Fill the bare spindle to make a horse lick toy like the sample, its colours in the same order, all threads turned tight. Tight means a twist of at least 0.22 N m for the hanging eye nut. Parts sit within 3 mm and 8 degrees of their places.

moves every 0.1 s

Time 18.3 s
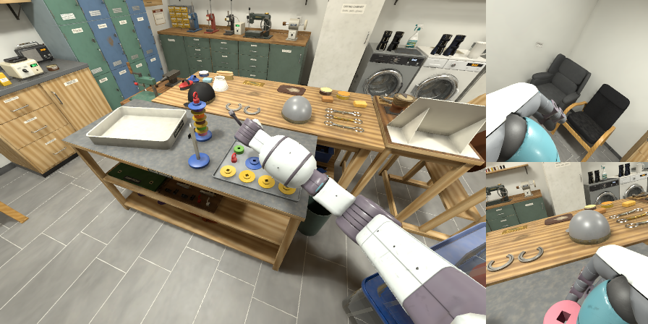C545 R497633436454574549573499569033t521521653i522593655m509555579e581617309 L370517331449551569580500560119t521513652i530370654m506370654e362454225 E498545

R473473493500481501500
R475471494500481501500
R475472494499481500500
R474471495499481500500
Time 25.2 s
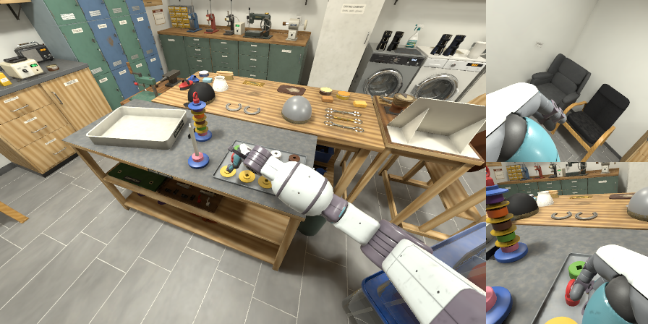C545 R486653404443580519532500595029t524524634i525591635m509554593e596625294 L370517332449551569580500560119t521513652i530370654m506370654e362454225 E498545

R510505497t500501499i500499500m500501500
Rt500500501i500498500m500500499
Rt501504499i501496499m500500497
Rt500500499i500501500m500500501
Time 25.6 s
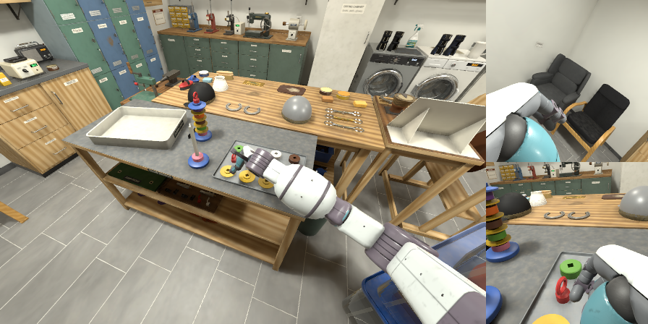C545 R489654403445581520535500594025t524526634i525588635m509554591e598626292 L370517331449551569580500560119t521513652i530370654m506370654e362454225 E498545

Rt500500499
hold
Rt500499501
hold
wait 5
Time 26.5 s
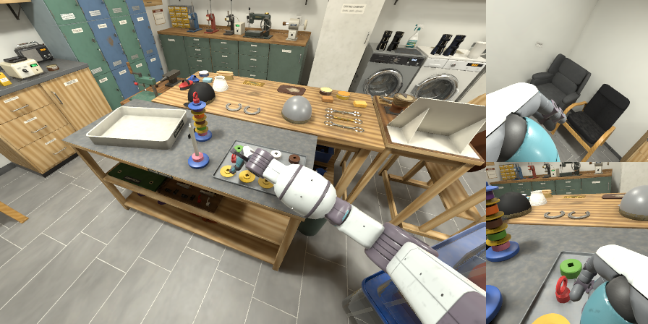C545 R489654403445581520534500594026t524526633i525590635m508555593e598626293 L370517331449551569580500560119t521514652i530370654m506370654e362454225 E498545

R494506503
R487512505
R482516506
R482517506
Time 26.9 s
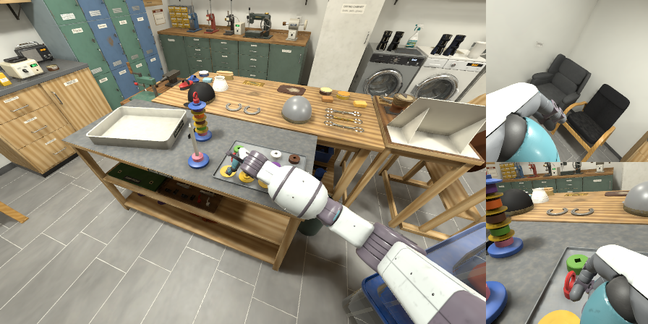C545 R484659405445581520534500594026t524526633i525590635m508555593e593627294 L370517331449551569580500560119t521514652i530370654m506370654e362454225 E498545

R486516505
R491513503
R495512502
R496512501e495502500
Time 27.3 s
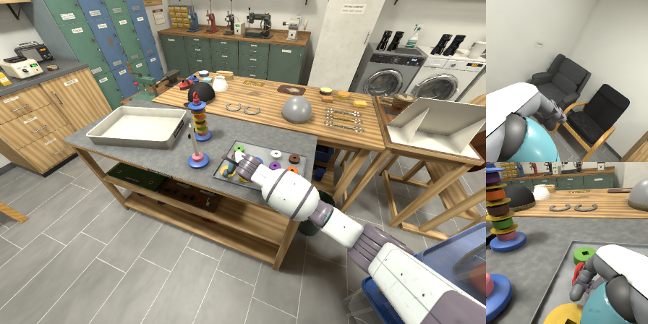C545 R480665406445581520534500594026t524526633i525590635m508555593e587630294 L370517331449551569580500560119t521514652i530370654m506370654e362454225 E498545

R498513501e497501500
R499510501
R499507500
hold
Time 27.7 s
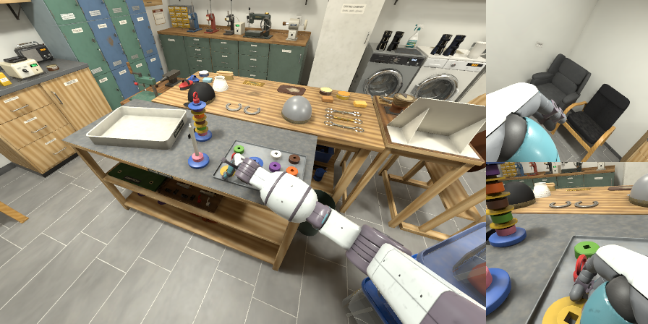C545 R479669407445581520534500594026t524526633i525590635m508555593e586631294 L370517331449551569580500560119t521513652i530370654m506370654e362454225 E498545

hold
R500501500t500502500i500498500
R500502500t500505500i501495500
hold
Ri500495500
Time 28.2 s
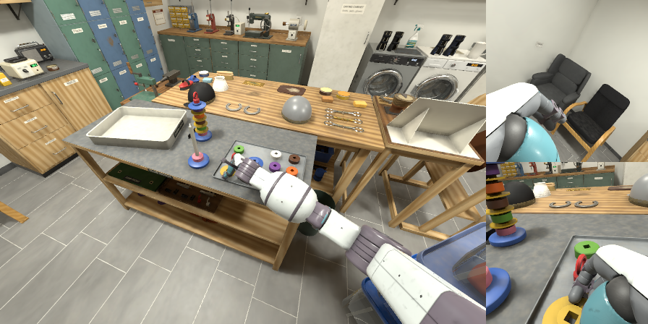C545 R479669407445581520534500594020t525530633i526586635m508555593e586631294 L370517332449551569580500560119t521514652i530370654m506370654e362454225 E498545

R500502500t499502500i500495500
R500503500t499497500
Rt499498500i500500501
Rt499501499i500499499m500500498
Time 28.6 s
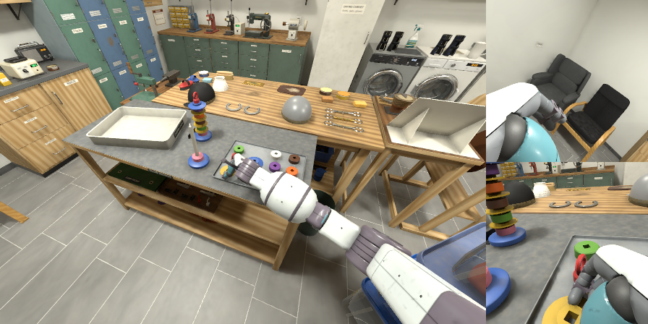C545 R479669407445581520535500594019t525530633i526583635m508555593e586631294 L370517332449551569580500560119t521514652i530370654m506370654e362454225 E498545

R500502500i500499499m500499496
Rt499503500i500497499
Rm500500496
Ri500496499m500500496
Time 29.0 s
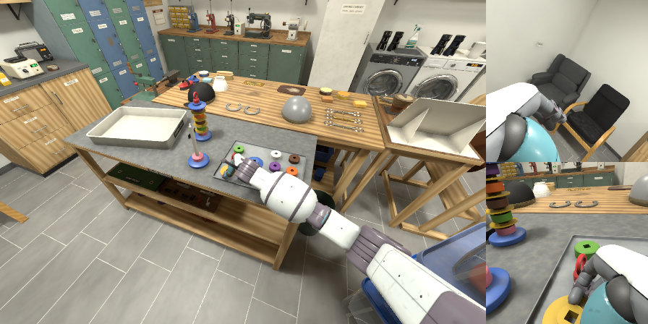C545 R479669407445581520534500594017t525531633i526583635m509554588e586631294 L370517332449551569580500560119t521513652i530370654m506370654e362454225 E498545

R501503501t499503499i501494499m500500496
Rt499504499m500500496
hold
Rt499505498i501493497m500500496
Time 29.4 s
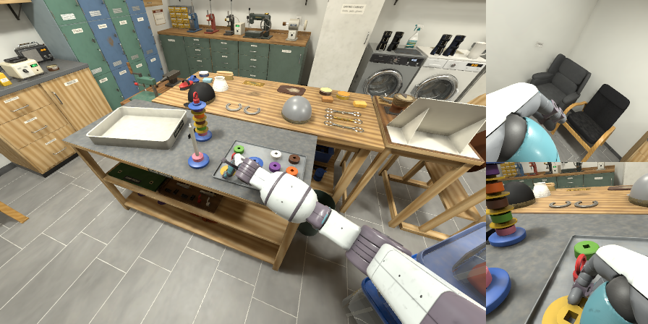C545 R479669407445581520534500594017t526531633i526583635m509554584e586631294 L370517332449551569580500560119t521514652i530370654m506370654e362454225 E498545

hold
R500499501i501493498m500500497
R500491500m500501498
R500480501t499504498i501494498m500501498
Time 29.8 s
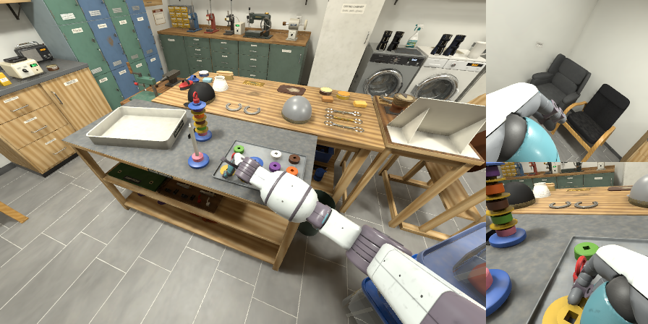C545 R479668406445581520535500594017t525531633i526583636m509554580e586630293 L370517331449551569580500560119t521513652i530370654m506370654e362454225 E498545

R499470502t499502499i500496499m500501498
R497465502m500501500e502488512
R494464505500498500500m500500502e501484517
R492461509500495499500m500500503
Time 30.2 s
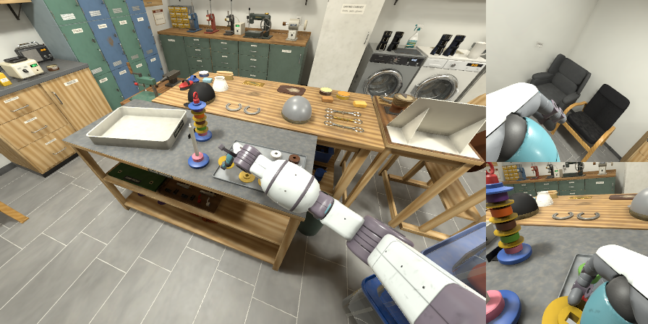C545 R478654408445581520534500594017t524531634i525583636m509556580e587626298 L370517331449551569580500560119t521514652i530370654m506370654e362454225 E498545

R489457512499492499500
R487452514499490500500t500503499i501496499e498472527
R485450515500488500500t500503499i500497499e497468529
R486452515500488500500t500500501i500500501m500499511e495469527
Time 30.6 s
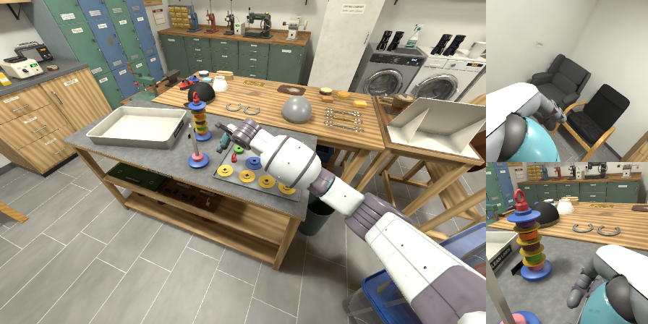C545 R471632414443581511518500598011t524535632i526578634m509555582e586615309 L370517332449551569580500560119t521514652i530370654m506370654e362454225 E498545

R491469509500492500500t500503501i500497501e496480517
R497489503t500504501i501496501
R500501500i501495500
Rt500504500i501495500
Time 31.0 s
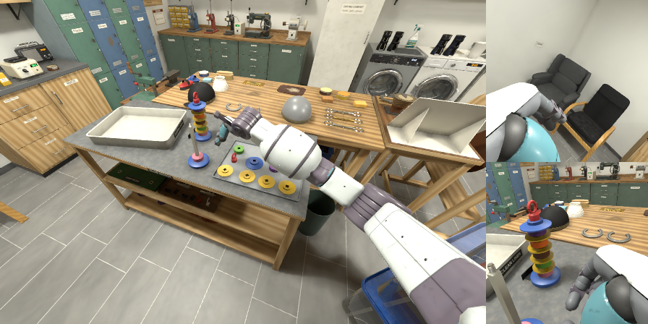C545 R470626416442581508513500599005t524538633i527574635m509554593e585610314 L370517332449551569580500560119t521514652i530370654m506370654e362454225 E498545

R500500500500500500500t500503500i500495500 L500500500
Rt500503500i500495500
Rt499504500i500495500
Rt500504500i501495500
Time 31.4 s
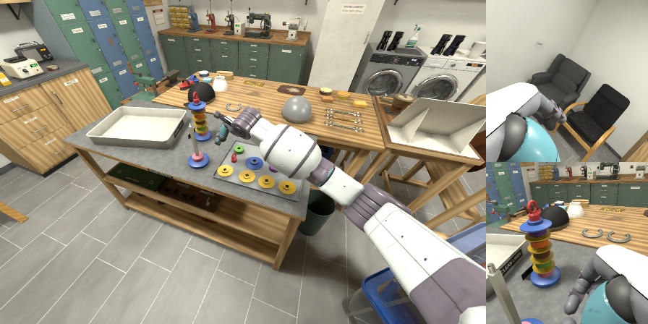C545 R470626415442581508513500599000t524542634i527568636m509554593e585610314 L370517332449551569580500560119t521513652i530370654m506370654e362454225 E498545

Rt500505500
R502498498500501500500t500501500i499506500
R508491491500505500500t500496500i498511500
R513482484500510500500t500491500i498513500
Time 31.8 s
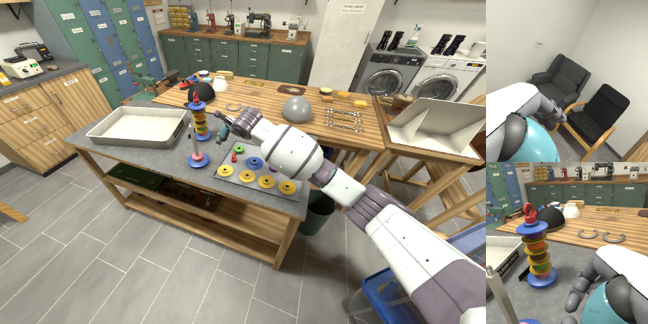C545 R472624413443581511518500598001t524543634i527574636m509554593e586610313 L370517332449551569580500560119t521513652i530370654m506370654e362454225 E498545

R508468478500514500500t500488502i499512500
R500462475500517500500t500488501i499511499e492500504
R495480476500519500500t500489501i499511500e485505502
R495507479500519500500t500492501i499508500e482515495
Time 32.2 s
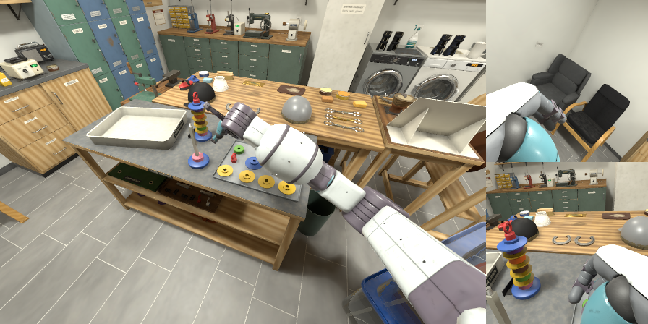C545 R473614404447581525542500591022t524528635i525588635m509554593e584612313 L370517332449551569580500560119t521514652i530370654m506370654e362454226 E498545

R501533485500519500500t500496499e484524487
R508548490500519500500e487527482
R512555492499519500500e488528479
R513554494500520500500e487526479
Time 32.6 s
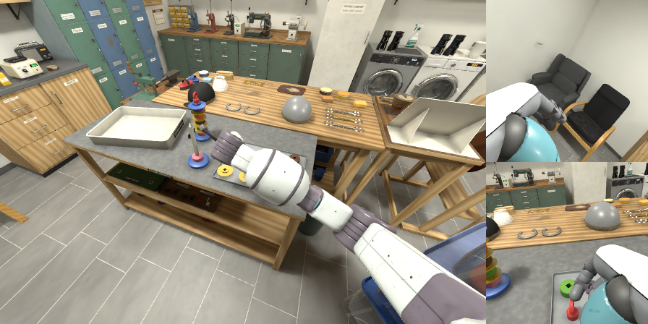C545 R477633400455581538566501575026t524526634i525591635m509554593e579623305 L370517332449551569580500560119t521514652i530370654m506370654e362454225 E498545

R512554494500519499500e486524480
R510550495500517499500e485521482
R507538496500514500500e487515487
R505526498500510500500
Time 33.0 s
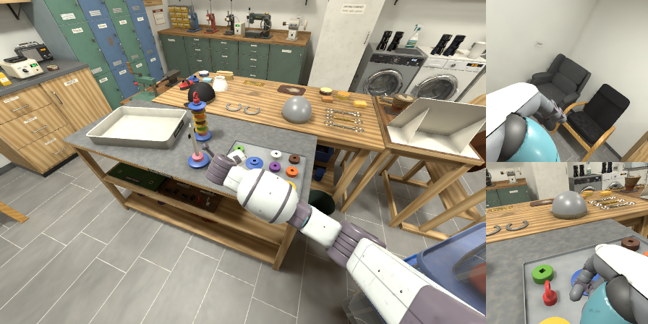C545 R481652399465581547581501559026t524526634i525591635m509554593e574631298 L370517332449551569580500560119t521513652i530370654m506370654e362454225 E498545

R503514499
hold
hold
hold
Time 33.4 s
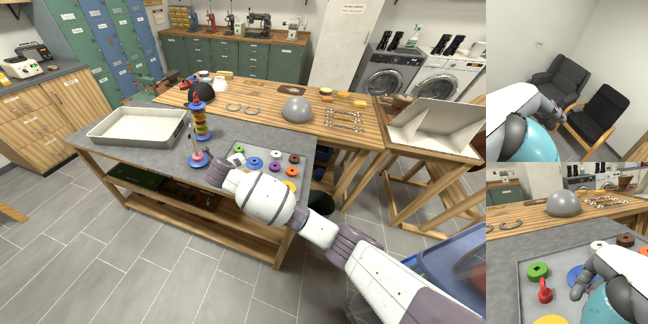C545 R482654399467581548582500557026t524526634i525591635m509554593e572633297 L370517332449551569580500560119t521514652i530370654m506370654e362454225 E498545

R496507505
R492514511
R490518515
R490519516
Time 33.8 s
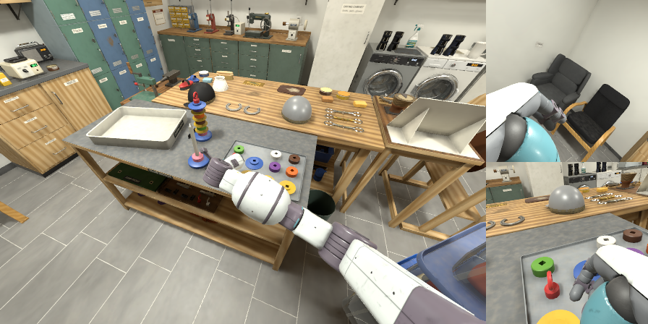C545 R479660403467581548582500557026t524526634i525591635m509554593e568633297 L370517332449551569580500560119t521513652i530370654m506370654e362454225 E498545

R491517512
R494514508e493499503
R496512505
R498512504
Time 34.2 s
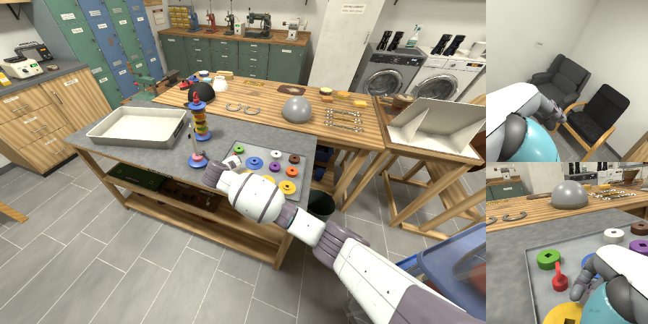C545 R476666407467581548582500557026t524526634i525591635m509554593e564633298 L370517332449551569580500560119t521514652i530370654m506370654e362454225 E498545

R499514502
R499512501
R499507500
R500502500
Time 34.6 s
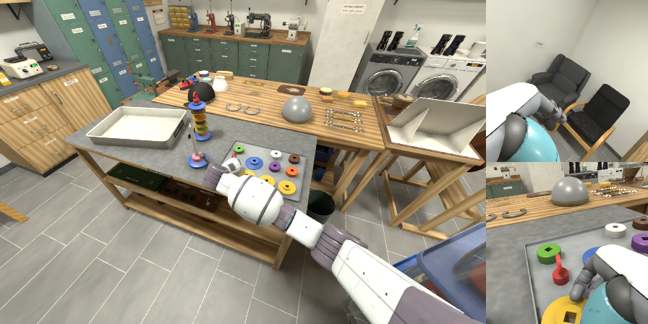C545 R476670407467581548582500557026t524526633i525591635m509554593e563634297 L370517332449551569580500560119t521513652i530370654m506370654e362454225 E498545

Rt500499500
hold
Rt500502500i500498500
R500502500t499505500i500495500
R500503500
Rt499504500i500495500
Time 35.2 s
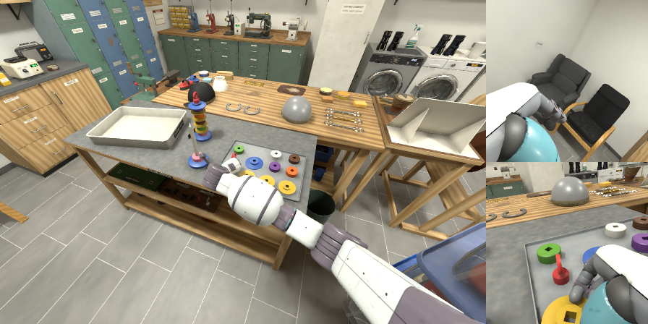C545 R476670407466581548582500557022t525528633i525587635m509554593e563634297 L370517332449551569580500560119t521514652i530370654m506370654e362454225 E498545

Ri500495500
Rt499502500
Rt499498500i500499500
Rt499500499i500498499m500500499
Rt499501499m500500496
